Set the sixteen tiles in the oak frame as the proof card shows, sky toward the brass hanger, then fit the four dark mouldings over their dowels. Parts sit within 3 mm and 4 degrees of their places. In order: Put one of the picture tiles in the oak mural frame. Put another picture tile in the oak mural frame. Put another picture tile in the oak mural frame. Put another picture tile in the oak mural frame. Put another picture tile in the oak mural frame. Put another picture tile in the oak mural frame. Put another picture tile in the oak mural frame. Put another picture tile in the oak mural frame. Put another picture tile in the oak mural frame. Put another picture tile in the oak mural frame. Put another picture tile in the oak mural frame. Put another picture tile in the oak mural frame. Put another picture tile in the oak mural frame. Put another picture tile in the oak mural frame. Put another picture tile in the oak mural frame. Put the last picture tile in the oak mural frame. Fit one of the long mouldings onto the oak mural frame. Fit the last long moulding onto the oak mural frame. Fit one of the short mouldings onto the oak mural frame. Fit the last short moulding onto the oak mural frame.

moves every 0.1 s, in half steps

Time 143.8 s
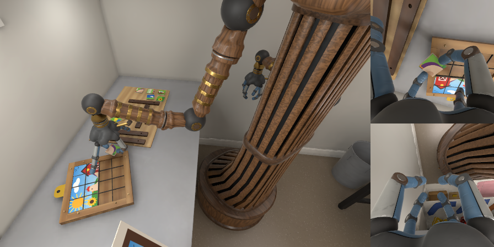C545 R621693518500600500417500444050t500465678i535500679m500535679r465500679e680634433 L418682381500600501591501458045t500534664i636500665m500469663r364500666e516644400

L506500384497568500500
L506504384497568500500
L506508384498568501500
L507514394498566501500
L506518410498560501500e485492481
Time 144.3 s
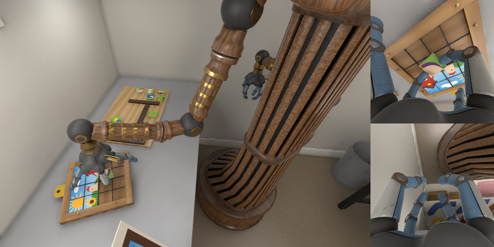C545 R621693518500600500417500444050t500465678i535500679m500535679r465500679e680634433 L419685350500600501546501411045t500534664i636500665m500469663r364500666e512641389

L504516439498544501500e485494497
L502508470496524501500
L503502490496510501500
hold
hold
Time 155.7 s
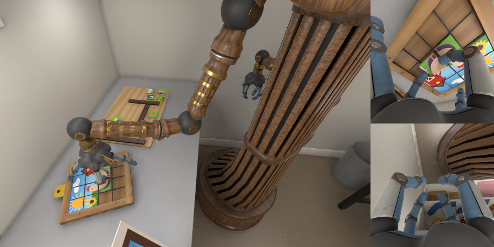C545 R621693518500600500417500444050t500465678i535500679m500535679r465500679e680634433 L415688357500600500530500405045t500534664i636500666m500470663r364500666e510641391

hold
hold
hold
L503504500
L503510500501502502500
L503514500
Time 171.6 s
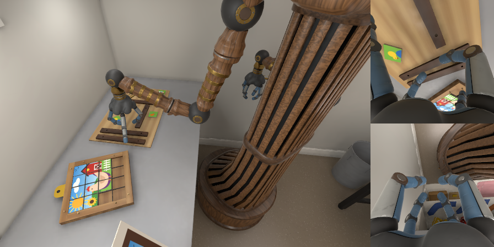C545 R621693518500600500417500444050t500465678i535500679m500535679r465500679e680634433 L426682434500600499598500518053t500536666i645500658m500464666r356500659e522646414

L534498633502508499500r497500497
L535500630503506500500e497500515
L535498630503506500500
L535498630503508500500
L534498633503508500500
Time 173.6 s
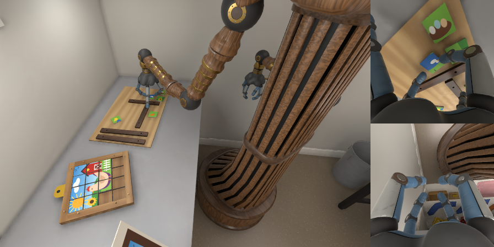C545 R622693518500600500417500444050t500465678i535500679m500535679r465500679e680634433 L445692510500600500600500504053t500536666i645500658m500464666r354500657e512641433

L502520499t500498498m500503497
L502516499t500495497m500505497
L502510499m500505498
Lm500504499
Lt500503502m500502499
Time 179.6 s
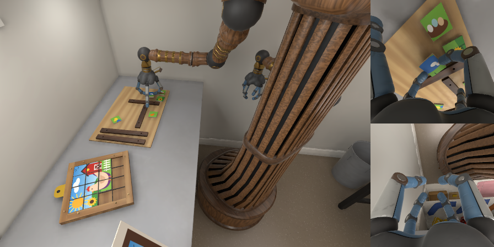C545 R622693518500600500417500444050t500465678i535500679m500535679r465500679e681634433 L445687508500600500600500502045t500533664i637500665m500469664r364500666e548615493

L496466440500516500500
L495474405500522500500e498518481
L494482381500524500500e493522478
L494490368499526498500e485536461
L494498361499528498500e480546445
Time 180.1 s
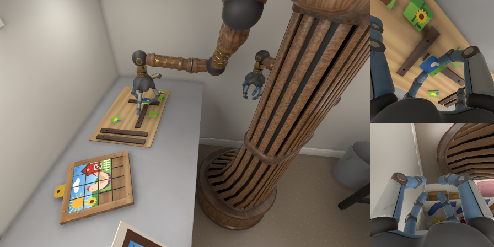C545 R622693518500600500417500444050t500465678i535500679m500535679r465500679e680634433 L443682479499600500598501479045t500533662i637500665m500469664r364500666e547622485

L494500361499528498500e476548440
L494500361499526498500e473548435
L492500362500528500500e469530456
L494500361500528500500t500499500m500503498e460502491
L496498364499526498500e448490505
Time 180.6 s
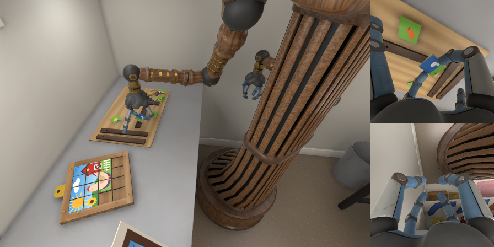C545 R622693518500600500417500444050t500465678i535500679m500535679r465500679e680634433 L441682440500600501588501453045t500533663i637500665m500469664r364500666e539631473

L496498364497526500500e440494498
L495500362497528500500e436498486
L495500362498528501500e431502473
L494498361498526501500e439518444
L494498361497526500500e451534414
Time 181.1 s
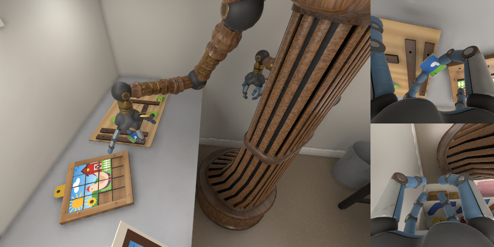C545 R621693518500600500417500444050t500465678i535500679m500535679r465500679e680634433 L439682401500600501572500431045t500533663i637500665m500469663r364500666e521632465

L495500370498526501500e461534407
L498500386500522503500e468526419
L496498397500520503500e468518429
L496498400498520501500e452500451
L496500400498520501500e430480478
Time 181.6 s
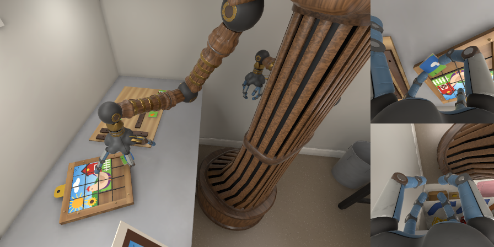C545 R621693518500600500417500444050t500465678i535500679m500535679r465500679e680634433 L438682370501600501555500416045t500533663i637500665m500469663r364500666e508637444

L496500400498520504500e416466486
L495502395497522502500e410460481
L494506391497522502500e406454469
L495512398497522502500e429466454
L496516410497520502500e462486441
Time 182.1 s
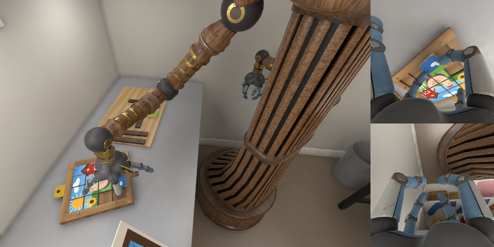C545 R621693518500600500417500444050t500465678i535500679m500535679r465500679e680634433 L437685341501600502535501406045t500533663i637500665m500469663r364500666e484627434

L498514436496514501500e485498454
L500508467496508501500
L499502488
hold
hold
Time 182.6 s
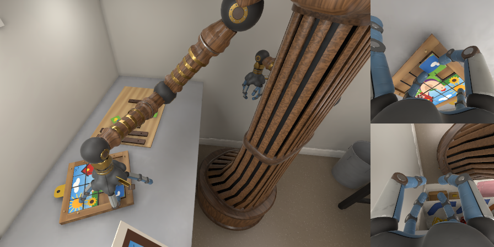C545 R622693518500600500417500444050t500465678i535500679m500535679r465500679e680634433 L436687334500600500530500405045t500533663i637500665m500469663r364500666e482626427

hold
hold
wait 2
L501498502
hold
L502498499
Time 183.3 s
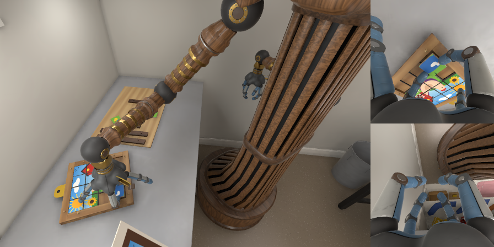C545 R621693518500600500417500444050t500465678i535500679m500535679r465500679e680634433 L436687334500600500530500405045t500533663i637500665m500469663r364500666e482627427

hold
hold
L503498500501500502500
hold
hold
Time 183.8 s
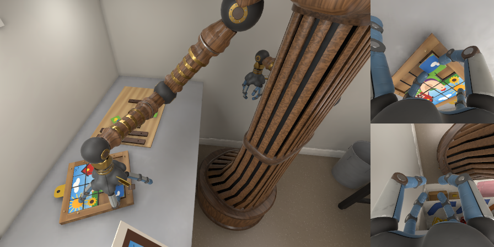C545 R621693518500600500417500444050t500465678i535500679m500535679r465500679e680634433 L436687334500600500530500405045t500533663i637500665m500469663r364500666e482627427

L501506502
L502514503
L502516503
L503514500
L503510500
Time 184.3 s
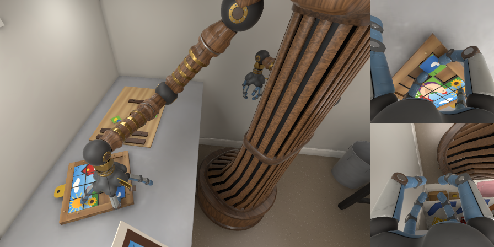C545 R621693518500600500417500444050t500465678i535500679m500535679r465500679e680634433 L436692335500600500530500405045t500533663i637500665m500469663r364500666e483628427

L504506499
L504504499
hold
L503502500
hold
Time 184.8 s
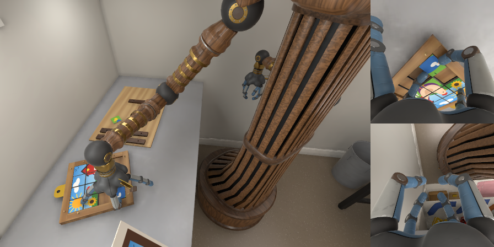C545 R621693518500600500417500444050t500465678i535500679m500535679r465500679e680634433 L436692335499600500530500405045t500533663i637500665m500469663r363499665e484628427

hold
Lt500499500m500502499
L503500500t500500501m500501500
L503498500t500501501m500499500
L503496500t500502503m500498500
L503490500t500504504m500497500
L502484499t500505505m500497501
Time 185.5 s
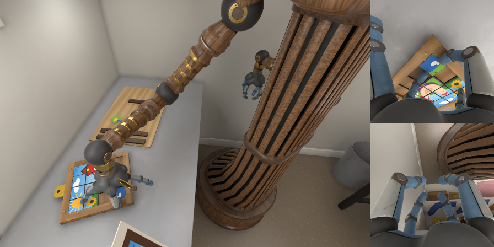C545 R621693518500600500417500444050t500465678i535500679m500535679r465500679e680634433 L436691335500600500530500405049t500535665i637500665m500467663r363499665e484628427

L502480499t500503503i502500499m500496503r498500499e488492501
L503478500t500498498i505500496r495500496e488492504
L503476508i506500495r493500495
L505474516500496500500t500499498i506500495r495501496
L509476544500490500500t500501500
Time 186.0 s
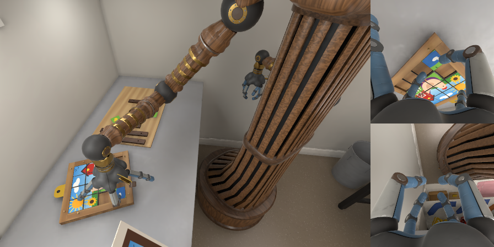C545 R621693518500600500417500444050t500465678i535500679m500535679r465500679e680634433 L437686337500600500531500405052t500535665i643500660m500463666r358500661e483627429

L512480571500486500500t500501501i503500498r497500497e521500560
L517484591502482499500r498500498e515486585
L517490601502482499500e493456609
L517496611502482499500e495444620
L519498619500480497500e520454614
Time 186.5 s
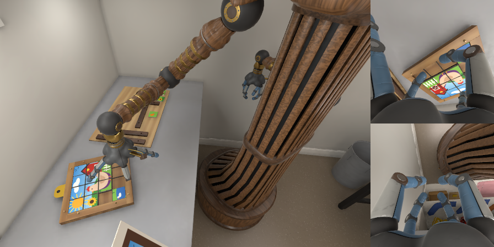C545 R621693518500600500417500444050t500465678i535500679m500535679r465500679e680634433 L440682362498600500546501411053t500536666i646500658m500463666r355500658e486620455

L521498623502480496500e540464608
L522498627502478496500e552460606
L524498633500478497500e557452607
L524498636502478499500e563446605
L521500635502476499500e565440597
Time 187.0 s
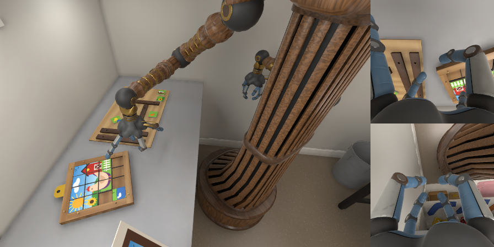C545 R621693518500600500417500444050t500465678i535500679m500535679r465500679e680634433 L446682397499600500564501423053t500536666i646500658m500463666r355500658e502608486

L521498635500478497500e568434589
L523498634500478497500e571432582
L523498634502478499500e572430573
L523498634502478499500e573428565
L521498633502478499500
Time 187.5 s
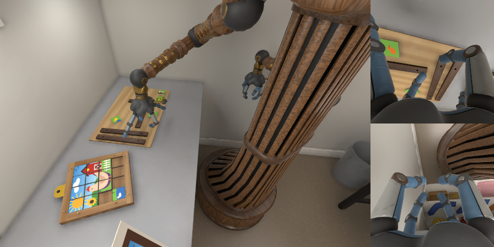C545 R622693518500600500417500444050t500465678i535500679m500535679r465500679e680634433 L452682435499600500580500440053t500536666i646500658m500463666r355500658e523589508

L521500633502478499500e580448542
L521498633502478499500
L523498631502478499500
L521500633500478500500
L520504631500478500500e551444521
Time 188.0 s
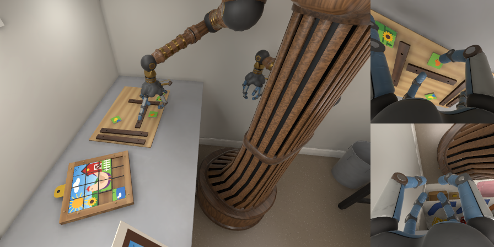C545 R622693518500600500417500444050t500465678i535500679m500535679r465500679e680634433 L458682473500600500591500459053t500536666i646500658m500463666r355500658e544573518

L521510628502478499500e539452515
L519516619502480499500e533466510
L517524601500482500500e522480506
L512524574501484502500
L506514541503490500500
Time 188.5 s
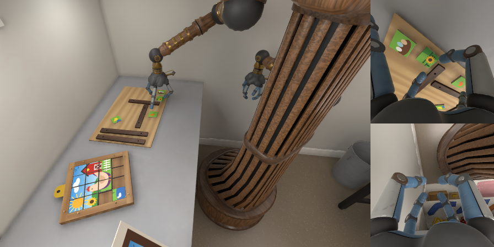C545 R622693518500600500417500444050t500465678i535500679m500535679r465500679e681634433 L463687503500600499597500478053t500536666i646500658m500463666r355500658e551565520

L503506518
L501502504
hold
hold
hold
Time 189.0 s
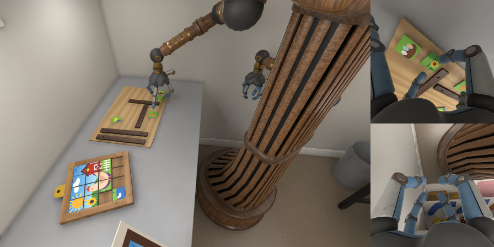C545 R622693518500600500417500444050t500465678i535500679m500535679r465500679e681634433 L463688506500600500598500479053t500536666i646500658m500463666r355500658e552565520

hold
hold
L499500496
hold
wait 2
L499510496500498500500
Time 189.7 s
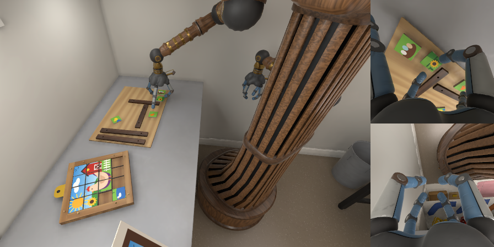C545 R622693518500600500417500444050t500465678i535500679m500535679r465500679e681634433 L463689505500600500598500479053t500536666i646500658m500463666r355500658e551565520

L498522494
L498524497
L498522497t500498498m500503497
L500516497t500495497m500505497
L500508497m500505497
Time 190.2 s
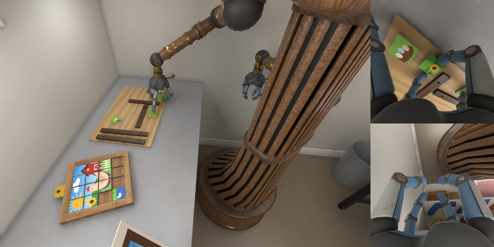C545 R622693518500600500417500444050t500465678i535500679m500535679r465500679e681634433 L463695505500600500598500480047t500533664i646500658m500467664r355500658e550569519

Lm500504499
L500502497t500502500m500500499
Lt500500499i499500501m500503497r502500502
Lt500499499i495500504m500504497r508500506
Lt500498499i493500506
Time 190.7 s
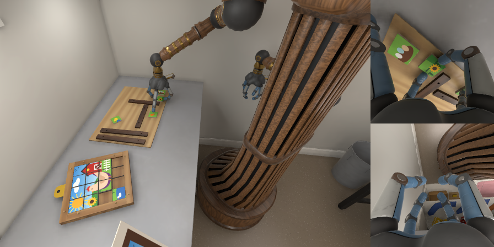C545 R622693518500600500417500444050t500465678i535500679m500535679r465500679e681634433 L463695505500600500598500480046t500533663i642500661m500468662r358500661e550570519

Li493500506m500503499r508500506
L502498499i492500506r508500506
L500494500i496500503
L500490500i499500500m500502499r507500505
L502484499t500499499i499500500r506500504
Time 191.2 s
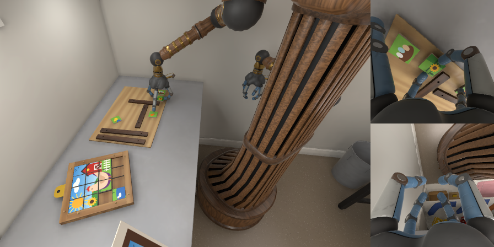C545 R622693518500600500417500444050t500465678i535500679m500535679r465500679e680634433 L463694505500600500598500480045t500533663i635500666m500468662r366500667e550569519

L500476497m500501500r503500502e499482506
L498466491500496500500r500500501e498474507
L497462482500488500500r499500499e493470508
L490464457500470500500i501500500r499500499
L483470429500452500500i502500499r498500499
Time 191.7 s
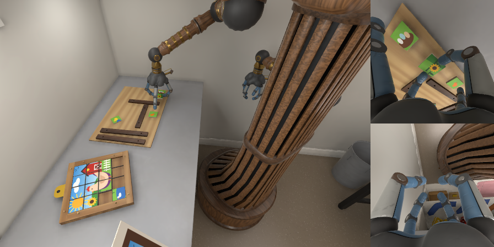C545 R622693518500600500417500444050t500465678i535500679m500535679r465500679e681633433 L461685498500600500600500497045t500533663i635500666m500468663r366500667e549562521

L477478402500438500500
L474486384502430499500r499500499e424484500
L472494375502428499500r497500498e410492494
L472498372499428498500r498500498e405498488
L472500372497428500500i501500499r500500499e397496481
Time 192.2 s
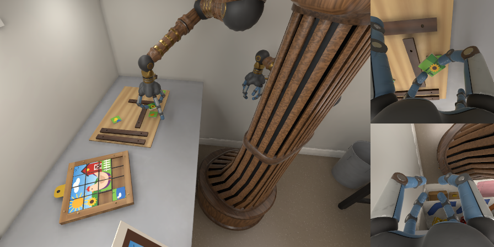C545 R622693518500600500417500444050t500465678i535500679m500535679r465500679e681634433 L454682465500600500579500561045t500533663i636500666m500468663r363500665e528559520

L475500373498428501500r501500500
L473498374500428500500
L472498372500428500500
L472498372500430500500e379500444
L473498374500430500500m500502499e379496435
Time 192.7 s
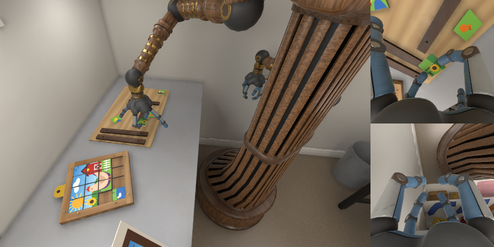C545 R622693518500600500417500444050t500465678i535500679m500535679r465500679e681634433 L446682430500600501520499598045t500533663i636500665m500468663r364500665e495560508

L473498374497428500500e387500426
L473498374497428500500e391498418
L473498374498428501500
L473496374498428501500
L475496376500428500500
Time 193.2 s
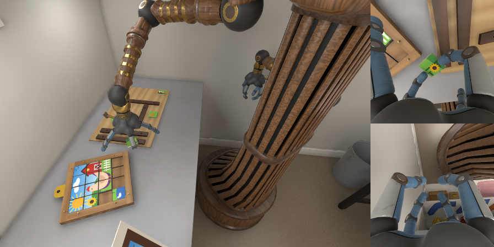C545 R621693518500600500417500444050t500465678i535500679m500535679r465500679e680634433 L438682395501600500451500587045t500533663i636500665m500468663r364500665e464559484

L476498374498428501500e417492390
L476496374498430501500e425490383
L475496376498430501500e437494382
L475496376498428501500e447494382
L475498376498428501500e457498382
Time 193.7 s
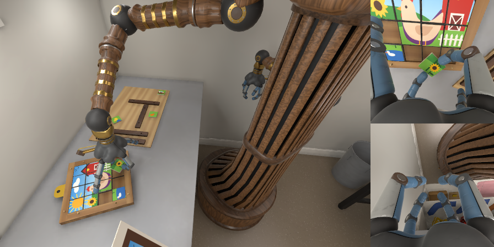C545 R621693518500600500417500444050t500465678i535500679m500535679r465500679e680634433 L430683359501600500406501534045t500533663i636500665m500468663r364500665e444557450

L473504377498428501500e466506377
L477510382498428501500e476510380
L480516399497436502500
L484516421497446502500
L491512452498466501500
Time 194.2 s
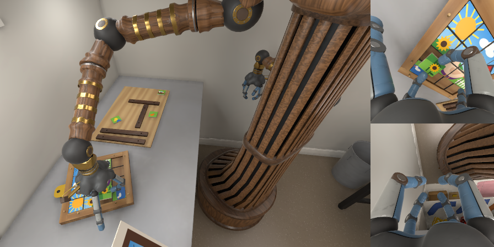C545 R621693518500600500417500444050t500465678i535500679m500535679r465500679e680634433 L424687331501600500403501474045t500533663i636500665m500468663r364500665e438560420

L496506478500484503500
L501500494500494503500
L503498500498498501500
hold
hold
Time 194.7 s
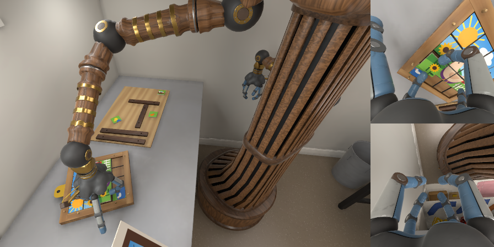C545 R621693518500600500417500444050t500465678i535500679m500535679r465500679e680634433 L423688330500600500405500470045t500533663i636500665m500468663r364500665e438562417

hold
hold
hold
L504496502
hold
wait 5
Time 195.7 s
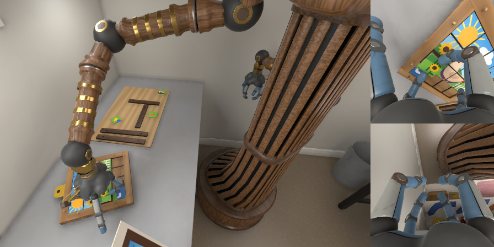C545 R621693518500600500417500444050t500465678i535500679m500535679r465500679e680634433 L423687330500600500405500470045t500533663i636500665m500468663r364500665e438561417

L501506502
L500514503
L501516502e500506487
L502514499e500504487
L502510499e502510493
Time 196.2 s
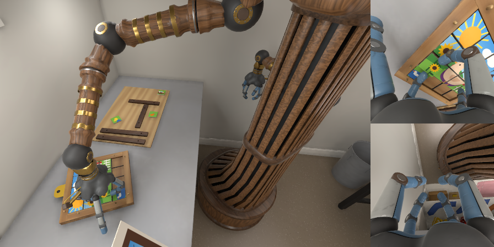C545 R621693518500600500417500444050t500465678i535500679m500535679r465500679e680634433 L423691331500600500405500470045t500533663i636500665m500468663r364500665e438563416

L504506499e502510496
L503504498e502508496
L502502499
hold
hold
Lt500500501m500501499
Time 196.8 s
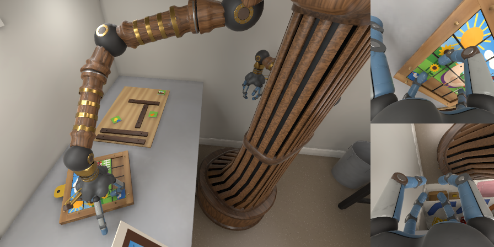C545 R621693518500600500417500444050t500465678i535500679m500535679r465500679e680633433 L423692330500600500405500470045t500533663i636500665m500468663r363500664e439564415

L503498500t500500501m500501500
L503496500m500499500
L502494499t500502502m500498501
L502490499t500503503m500497502
L503484500t500501501i501500499m500497503r499500499
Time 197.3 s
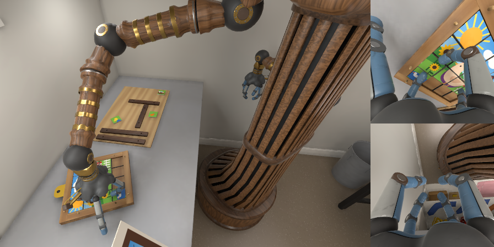C545 R621693518500600500417500444050t500465678i535500679m500535679r465500679e680634433 L423691330500600500405500470048t500534665i636500665m500466663r363500664e439564416

L503480500t500501501i505500496r495500496
L503476500i507500495m500498502r493500495
L502474506501504502500i507500495m500499501
L499474516501506502500t500501500i504500497r496500497
L495478542500514500500i502500498e498480537
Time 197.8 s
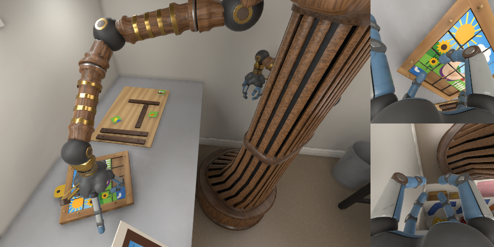C545 R621693518500600500417500444050t500465678i535500679m500535679r465500679e680634433 L423685332499600500404499472052t500535666i645500659m500464666r355500659e438560419

L489480571500524500500e502480562
L485484598500530500500e510486588
L481488616499532498500e516484599
L478496626499534498500e523486601
L478498626502536499500e529488599
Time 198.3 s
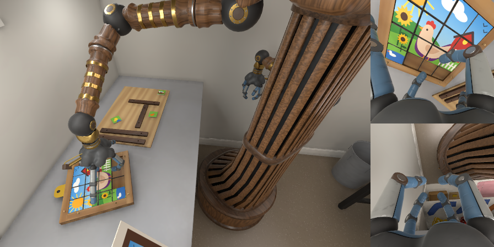C545 R621693518500600500417500444050t500465678i535500679m500535679r465500679e680634433 L418682360499600499400499501052t500536666i646500658m500464666r354500658e442554444

L478498626502534499500e533490596
L479498627500534500500e537490590
L479498627500536500500e541486589
L479498627502534499500e544488583
L479498627503534500500e546492576
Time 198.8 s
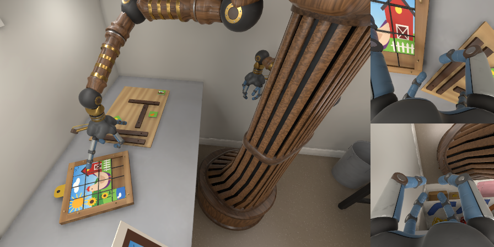C545 R621693518500600500417500444050t500465678i535500679m500535679r465500679e680634433 L411682396500600500406500534052t500536666i646500658m500464666r354500658e453551470

L478496626501534502500e547492570
L478498626500534500500e549494566
L479500627500536500500e548500559
L480508624500536500500e544502550
L480516619500534500500
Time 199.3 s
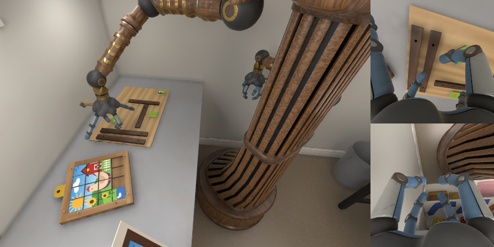C545 R621693518500600500417500444050t500465678i535500679m500535679r465500679e681633433 L405683432500600499423500564052t500536666i646500658m500464666r354500658e466549488

L482520605503530500500
L488522583503526500500e521518517
L494518550501516502500
L497508522501508502500
L499502506
